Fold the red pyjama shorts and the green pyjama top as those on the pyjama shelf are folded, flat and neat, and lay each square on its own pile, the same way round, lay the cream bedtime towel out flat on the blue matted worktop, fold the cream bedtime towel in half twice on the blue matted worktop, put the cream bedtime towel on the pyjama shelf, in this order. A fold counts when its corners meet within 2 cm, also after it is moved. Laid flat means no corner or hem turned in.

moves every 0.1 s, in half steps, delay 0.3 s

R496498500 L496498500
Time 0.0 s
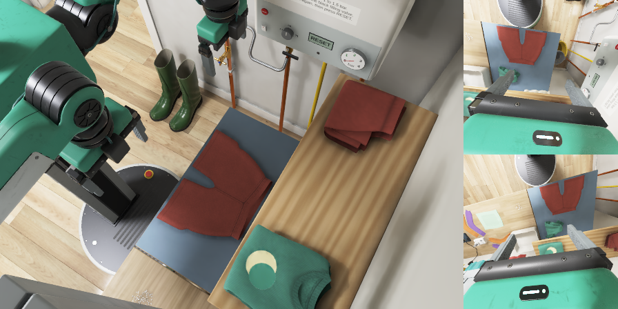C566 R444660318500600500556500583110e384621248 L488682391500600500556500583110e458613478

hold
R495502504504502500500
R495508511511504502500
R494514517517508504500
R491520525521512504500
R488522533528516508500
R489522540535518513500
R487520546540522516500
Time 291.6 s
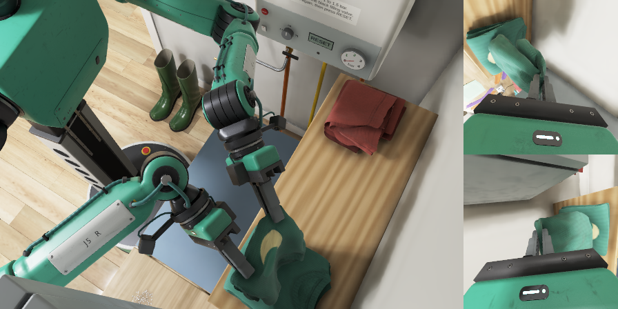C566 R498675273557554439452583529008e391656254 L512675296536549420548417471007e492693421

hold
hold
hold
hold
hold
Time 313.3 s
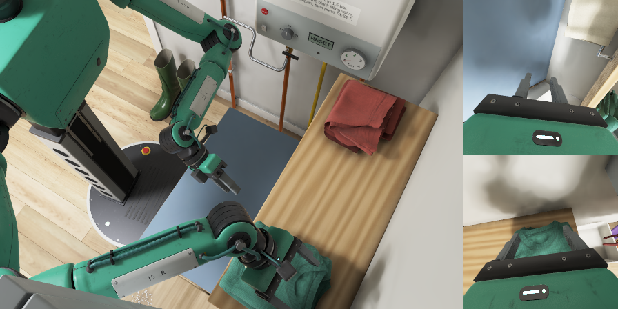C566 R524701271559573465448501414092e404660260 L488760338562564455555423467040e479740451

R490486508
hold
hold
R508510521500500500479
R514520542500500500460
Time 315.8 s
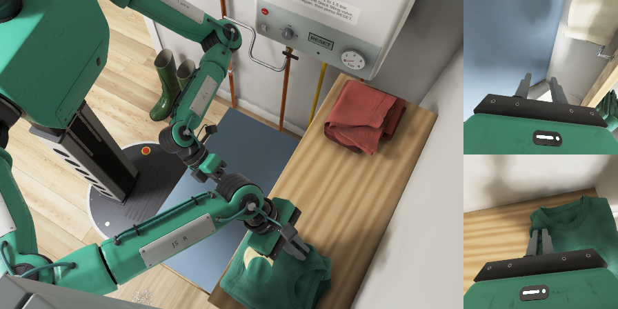C566 R528715288558573465448501415007e413662265 L488760338562564455555423467040e479740451

R512498493
R507496497
R499480502
R495462504
R490452505
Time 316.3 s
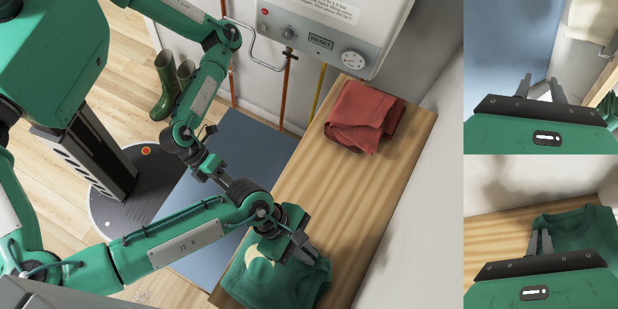C566 R532715285558573465448500415007e415663267 L489760338562564455555423467040e479741451

R485452509
R472468518
R457488527e482484491
R453498529e483490489
R458498528e487496491
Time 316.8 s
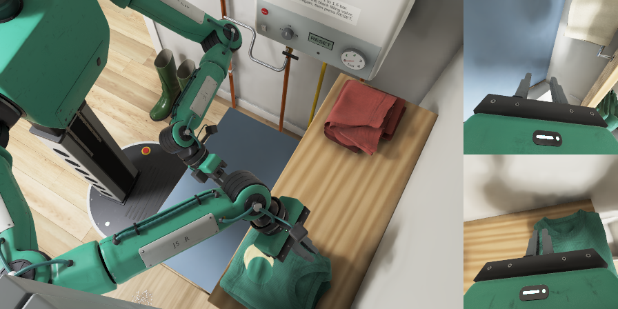C566 R530705286559573465448501414007e414660266 L489760338562564455555423467040e479741451

R475506517
R492510509
R500508504
hold
hold
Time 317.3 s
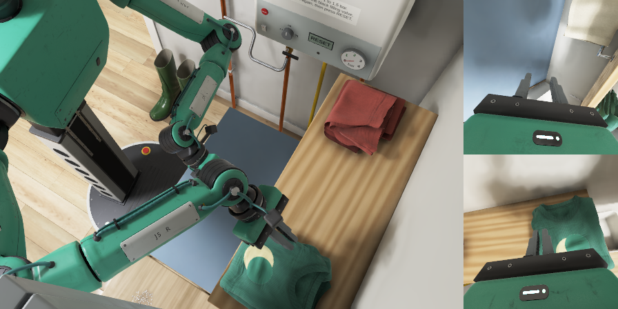C566 R521706292559573465448501415007e409658263 L488760338562564455555423467040e479740451

hold
L498498503
hold
R497498501
hold
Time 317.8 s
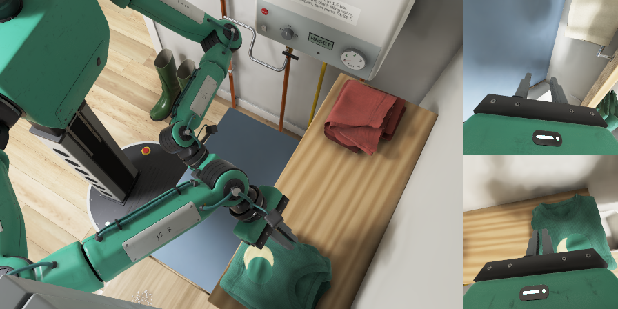C566 R521707292558573465448500415007e409658263 L489760338562564455555423467040e479740451

hold
hold
R499510502
R499526502
R499534502
R499532502
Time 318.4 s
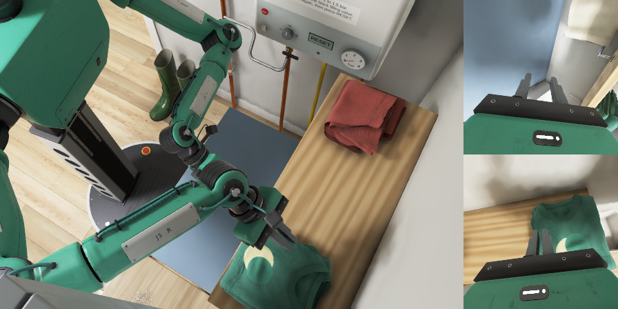C566 R521707291558573465448500414007e409658263 L489761338562564455555423467040e479740451

R499524502
R499514502498500499508
R496496502
R492480502500500500508
R486462500
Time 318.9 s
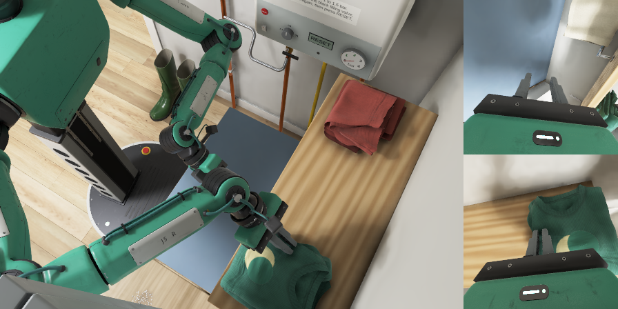C566 R521715291558573465448500415008e410662263 L489761338562564455555423467040e479740451

R480452502500500500507
R476454501
R471464501500500500521
R462480497e474486488
R450494492500500500521
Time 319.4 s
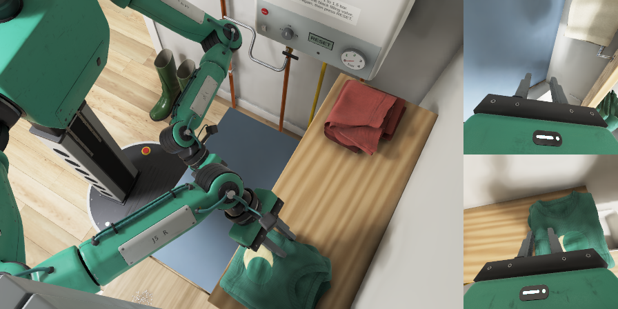C566 R518708291559573465448500414030e407659262 L489761338562564455555423467040e479740451

R440500490
R435500487499500502521
R444500488
R459502490500500500500
R479508496
